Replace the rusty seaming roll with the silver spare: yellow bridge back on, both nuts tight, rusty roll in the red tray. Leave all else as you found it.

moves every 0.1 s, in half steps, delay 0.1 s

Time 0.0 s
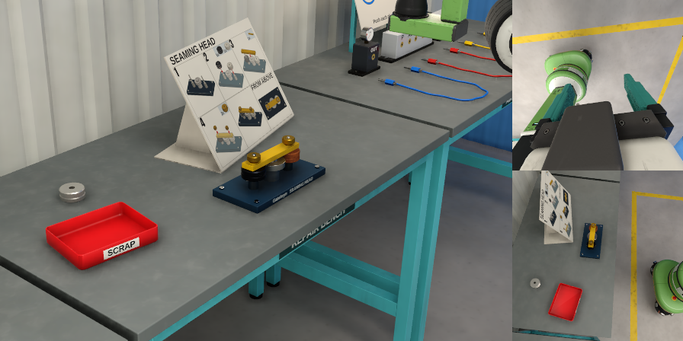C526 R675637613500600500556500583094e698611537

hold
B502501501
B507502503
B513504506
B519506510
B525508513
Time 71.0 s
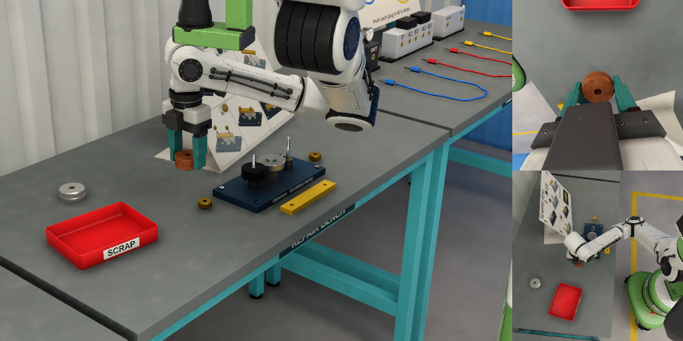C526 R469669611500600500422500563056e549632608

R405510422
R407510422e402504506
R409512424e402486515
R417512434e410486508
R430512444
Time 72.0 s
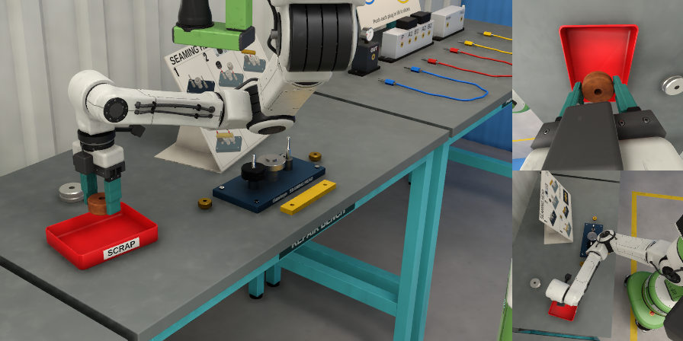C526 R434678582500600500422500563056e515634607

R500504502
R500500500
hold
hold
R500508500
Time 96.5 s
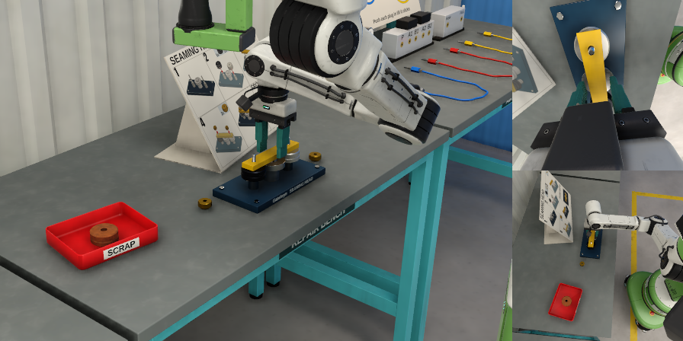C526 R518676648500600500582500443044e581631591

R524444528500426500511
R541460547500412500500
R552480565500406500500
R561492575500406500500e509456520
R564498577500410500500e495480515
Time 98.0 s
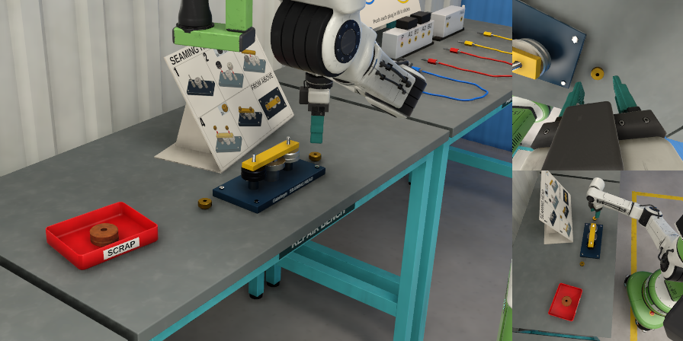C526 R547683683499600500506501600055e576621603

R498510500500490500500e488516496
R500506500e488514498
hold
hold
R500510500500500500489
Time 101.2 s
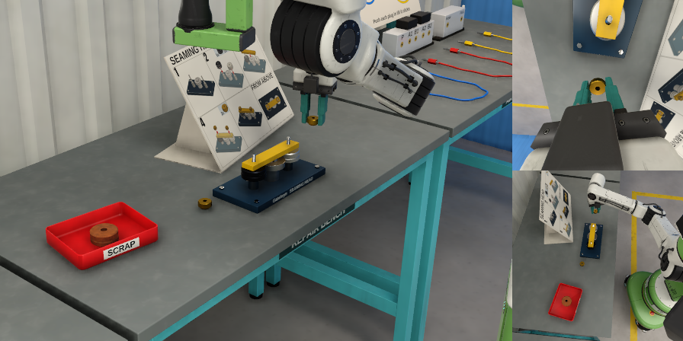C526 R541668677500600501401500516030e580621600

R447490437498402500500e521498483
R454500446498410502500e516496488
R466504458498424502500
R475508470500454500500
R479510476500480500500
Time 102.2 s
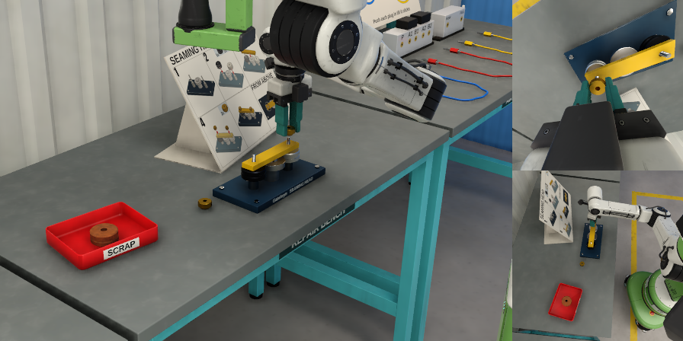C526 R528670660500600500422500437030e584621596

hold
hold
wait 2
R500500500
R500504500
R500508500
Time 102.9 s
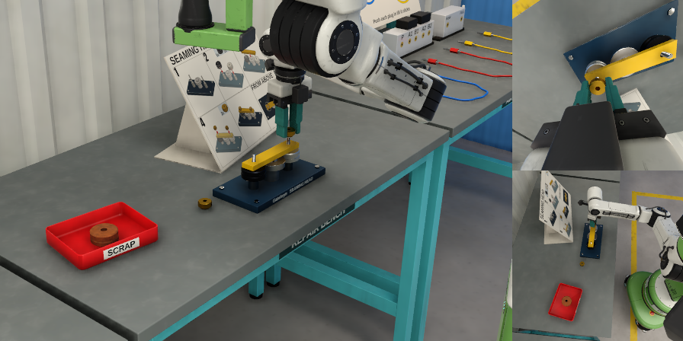C526 R528671661500600500422500437030e584622596

R500508500
R500508500
R500508500
R500508500
R500508500
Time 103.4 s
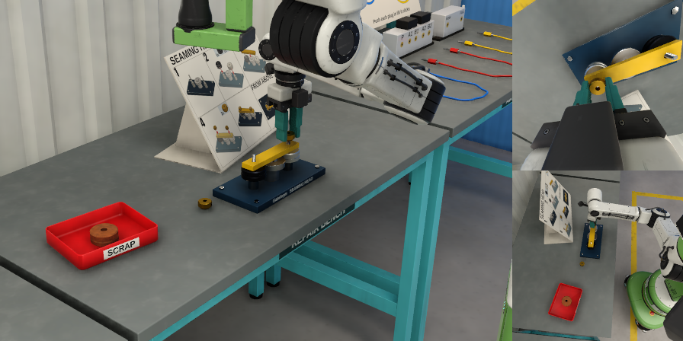C526 R528673661500600500422500437030e584623596

R500508500
R500508500
R500510500
hold
R500498500
hold
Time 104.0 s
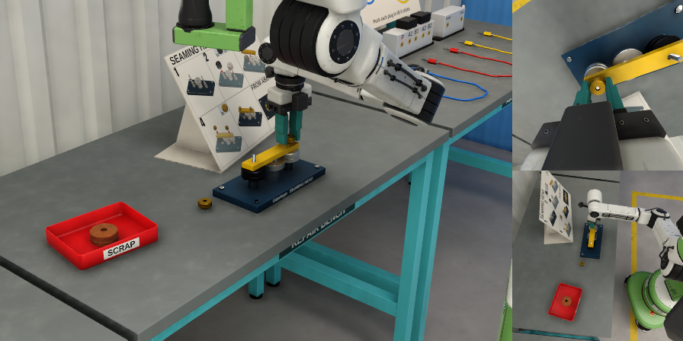C526 R528675661500600500422500437030e584623596

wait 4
R500498500500548500500
R500498500500596500500e480536489
R500498500500616500500
R500498500500618500500e468546485
R500498500500618500500
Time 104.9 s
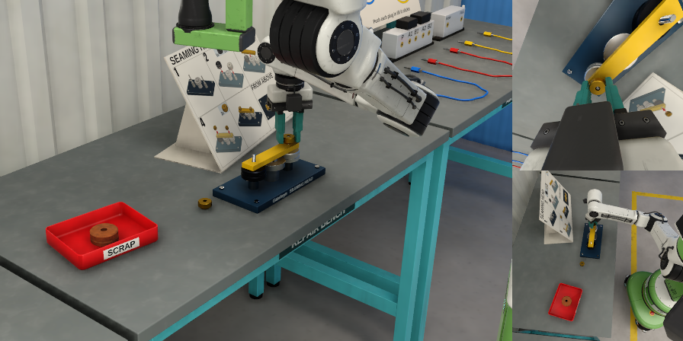C526 R528675661500600500401500488030e580629594

R498498500500618500500
R498498500502618500500e462542486
R498498500502618500500
R498498500500618500500
R498498500500618502500e455534489
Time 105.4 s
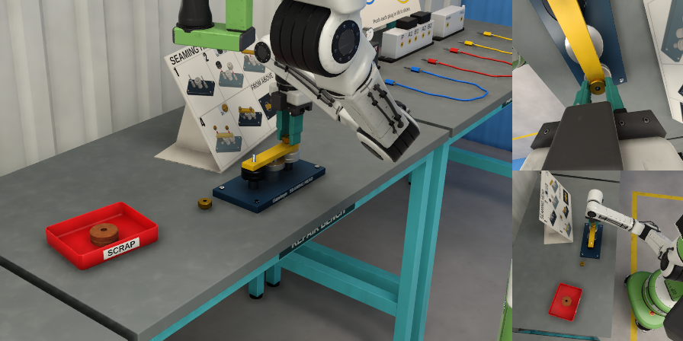C526 R529675661500600500452500588030e569641590

R498500500500618502500e465526490
R498500500500618500500e484512497
R498500500500618500500e498502500
R498500502500618500500e500500500
R498500502502618500500e500500500
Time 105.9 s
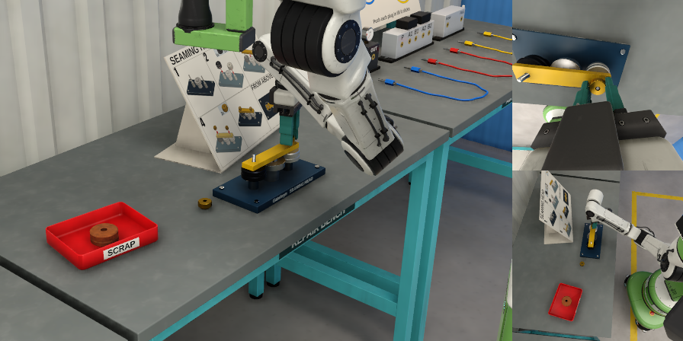C526 R529675660500600500546500589029e565645589

R498500502502618500500e500500500
R498500502502618500500e500500500
R498500502502618500500e500500500
R498500502500618500500e500500500
R498500502500618500500e500500500
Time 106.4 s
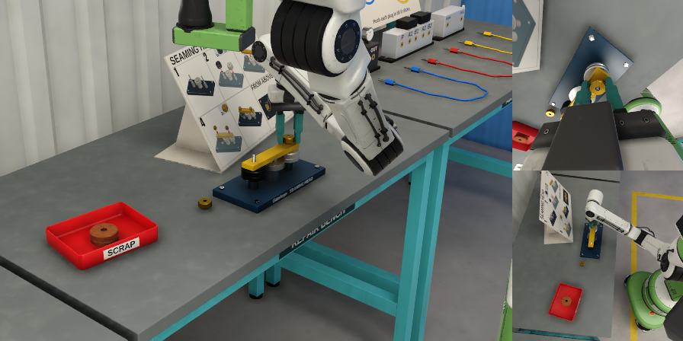C526 R528675660500600500599500490029e564645589

R500500502502620500500e500500500
R500500502502620500500e500500500
R500500502500618500500e500500500
R500500502500618500500e500500500
R500500502500618500500e500500500
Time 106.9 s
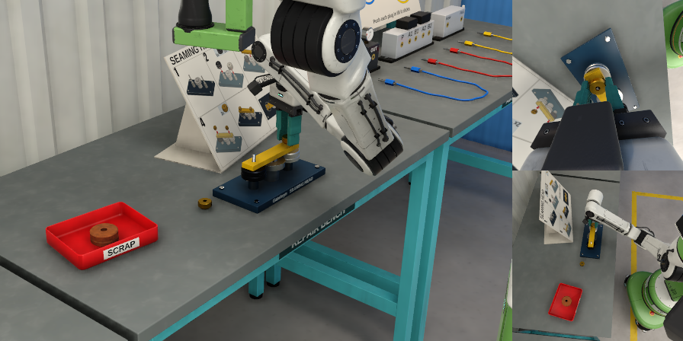C526 R528675660500600500537500407029e564645589

R500500502500610500511e500500500
R500500500500574500500
R500500500500532500500
R500500500500508500500
hold
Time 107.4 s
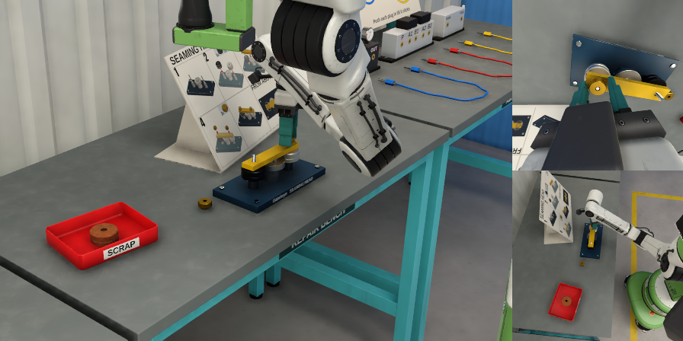C526 R528675660500600500472500404041e564645589

hold
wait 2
R498498500500452500500e553460513
R500498500500404500500
R506500499500386500500
R498502498500382500500
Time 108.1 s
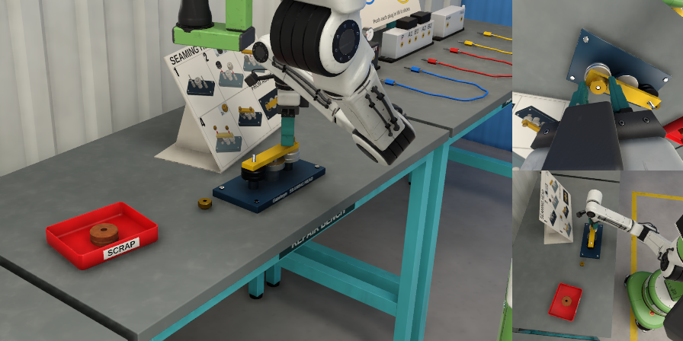C526 R528675661500600500505500400040e571639591

R502498500500382500500
R502498500500382500500
R500498500500382500500
R500498498500382500500
R500500498500384500500
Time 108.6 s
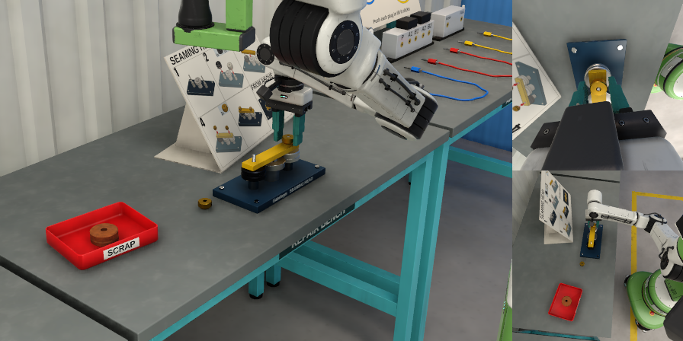C526 R528675661500600501591500458040e581628594

R502500500498384500500
R502498500498386500500e513472510
R500498500500386500500e508486503
R498500500500388500500e504494501
R500498500500388500500e498504498
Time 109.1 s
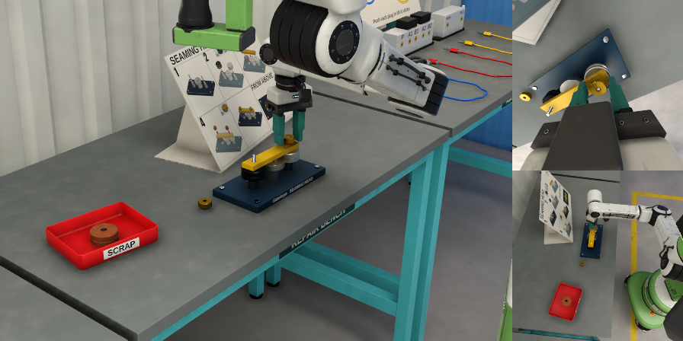C526 R528675661500600500575500567040e586619597

R502500500500388500500e500502498
R500500500500388500500e500504498
R500500500500388500500e500502500
R500498500500388500500e500500500
R502498500500388500500e498502498
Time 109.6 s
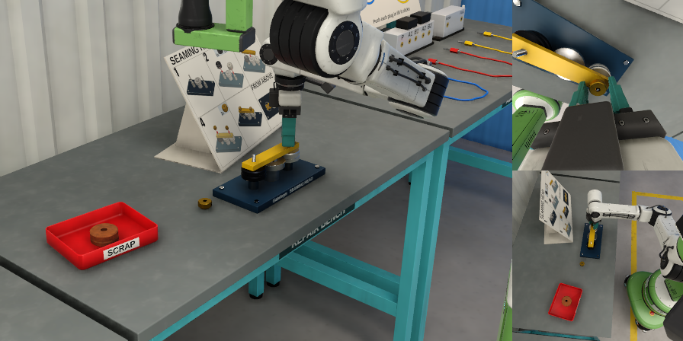C526 R528675661500600500492500600040e585620597

R500500500500388500500e500498500
R500500500500412500482e504494501
R500500500500452500500e500502500
Re495512495
R500498500500500500500e493518493
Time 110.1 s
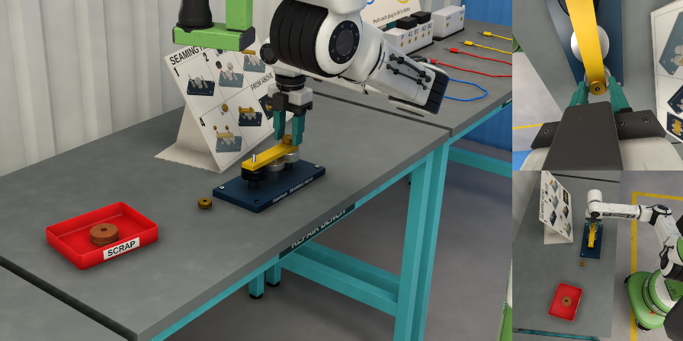C526 R528675661500600500421500562040e586619597

R500498500502528500500e482538487
R500498500502572500500
R498498500500602500500e470546485
R498498500500610500500
R498498500500612500490
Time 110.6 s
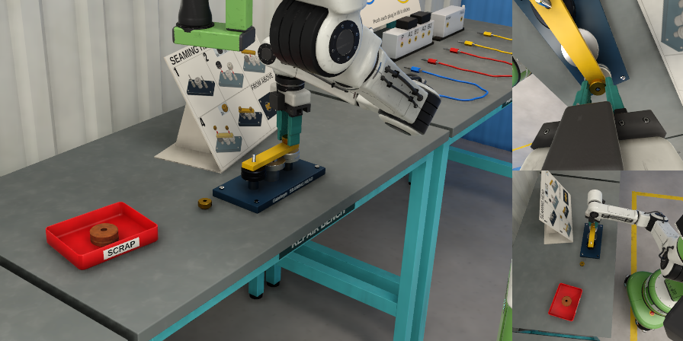C526 R528675661500600500454500589030e581628594

R500498500500612500500
R500498500500610500500e486518496
R500498500500610500500e494508499
R498498500500610500500e500500500
R498498500500612500500e504494501
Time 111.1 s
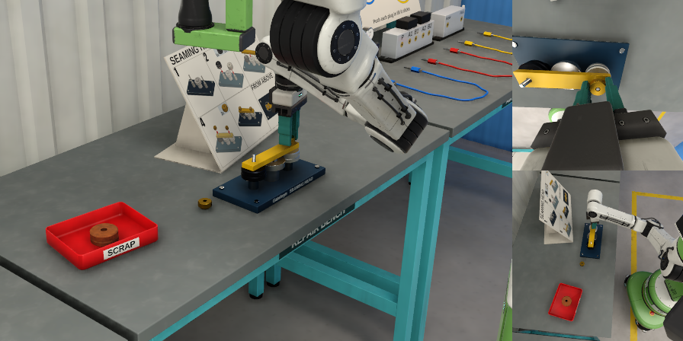C526 R528675660500600500560500580030e575635592

R500498500500612500500e500500500
R500498500500610500500e498502500
R500498500500610500500e504498501
R498498500500610500500e504496501
R498498500500610500500e500500500
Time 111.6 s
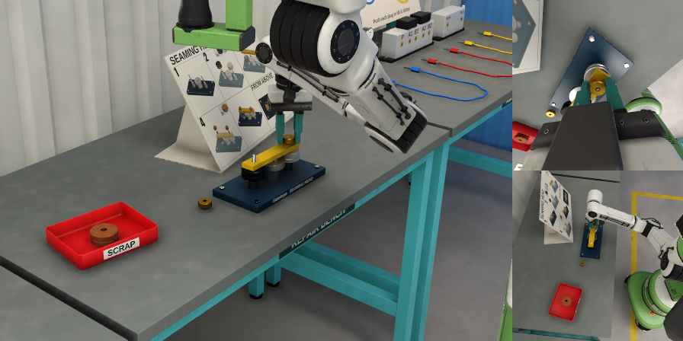C526 R528675660500600500600500491030e576635592

R500498500500612500500e500500500
R500498500500612500500e502498500
R500498500500610500500e498502500
R500498500500610500500e498500500
R498498500500612500500e492508499
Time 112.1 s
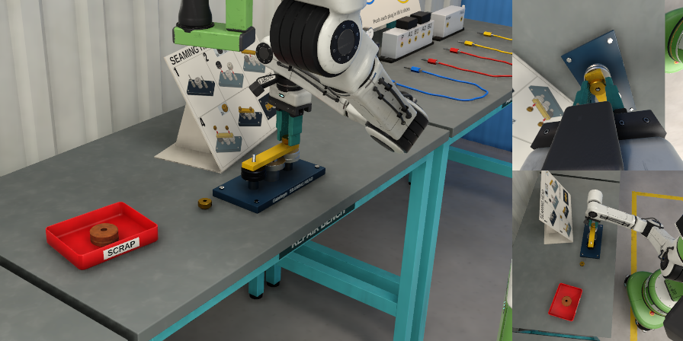C526 R528675660500600500545500410030e576635592

R498498500500612500500
R498498500500610500500
R500498500500588500511
R500498500500548500500
R500498500500516500500
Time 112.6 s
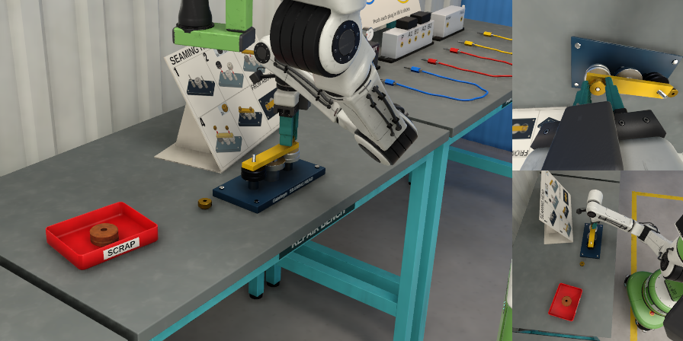C526 R528675660500600500461500408030e570641590

R498498500500504500500
hold
R500500500
hold
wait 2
R500500500500454500500
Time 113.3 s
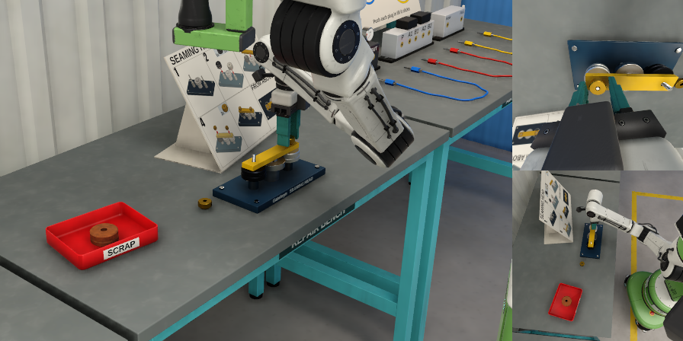C526 R528675661500600500454500411041e569641590

R500500500500406500500
R502498500500388500500
R500498500500388500500
R500500500500388500500
R500500498500386500500
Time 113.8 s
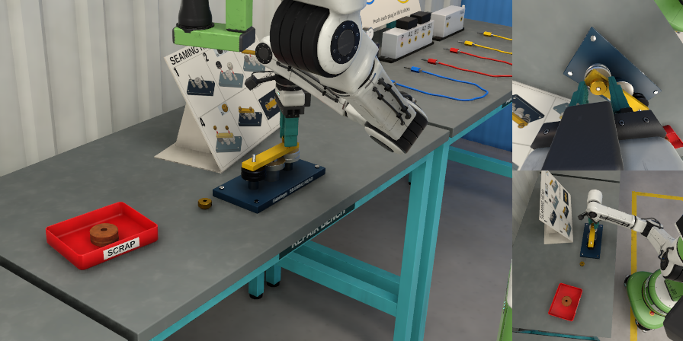C526 R528675661500600500526500404041e576634592

R500498498500386500500
R500498500500386500500
R500500500498388500500e515472508
R500500500498388500500e507486505
R500500500500388500500e500500500
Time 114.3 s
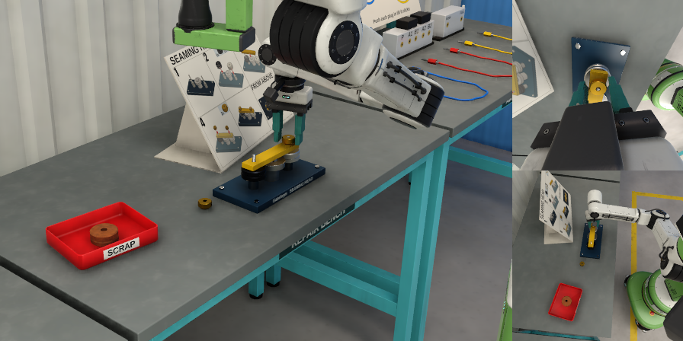C526 R528675661500600500597500474041e583624595

R502498500500386500500e500500498
R500498500500386500500e500500500
R500500500500386500500e498502500
R500500500500388500500e502498500
R500500500500388500500e498502500
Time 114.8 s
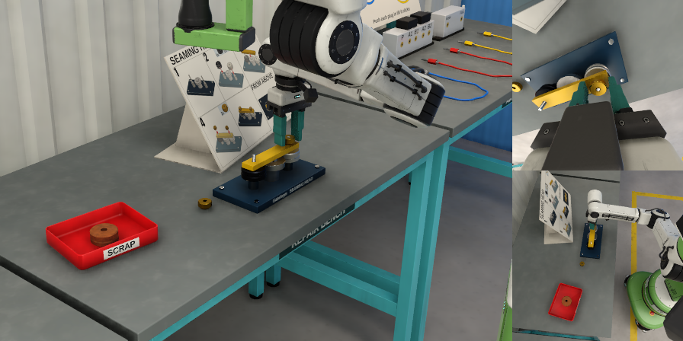C526 R528675661500600500571500571041e584624595

R500500500500386500500e500500500
R500498500500386500500e500500500
R502498500500386500500e500502500
R500500500500388500500e502498500
R500500500500388500500e498502498
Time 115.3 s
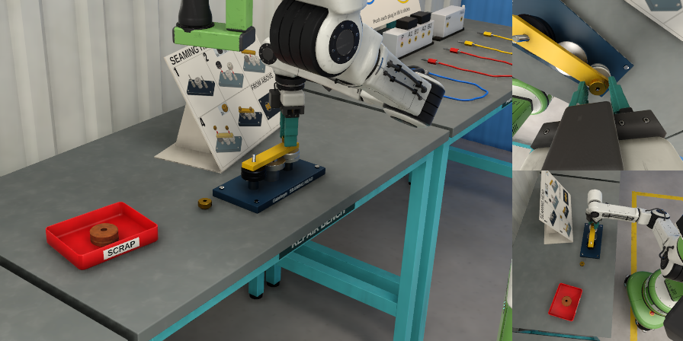C526 R528675661500600500475500597041e583624595

R500500500500394500482e502496500
R500500498500430500500e502498500
R500498500502468500500e498506498
R500498500502494500500e493516495
R500500500500512500500e487522494
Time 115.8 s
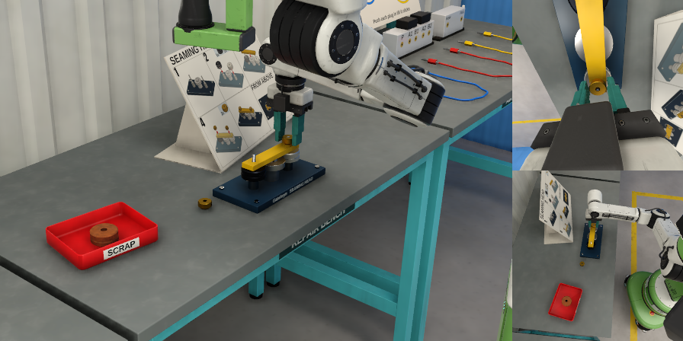C526 R528675661500600500416500554030e583625595

R498500500500550500500
R498500500500588500500
R498500500500608500500
R500500500500612500490
R500500500500612500500e477528492
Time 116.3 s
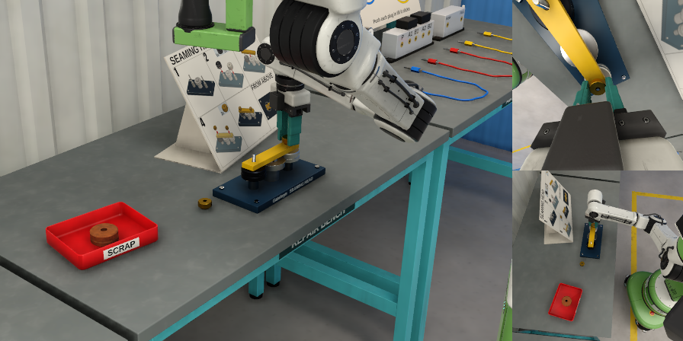C526 R528675661500600500456500590029e579631593

R500500500500612500500e485518495
R500500500500610500500e494506497
R498500500500610500500e502496500
R498500500500610500500e498502500
R500500500500610500500e498504500
